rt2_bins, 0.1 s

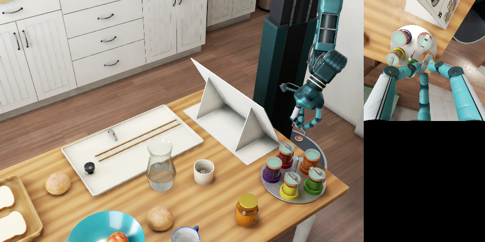R 451 -346 227, -1 0 -100, -8 100 0, 15, tips 0 -17 152, 14 8 152, -13 8 152. Base. Camera 1266 -1171 1155, -70 31 -65, 40 91 0

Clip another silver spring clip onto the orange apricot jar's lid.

0 134 137 114 129 127 131 254 128 128 128 128 128 128 128 128 127 128 128 128
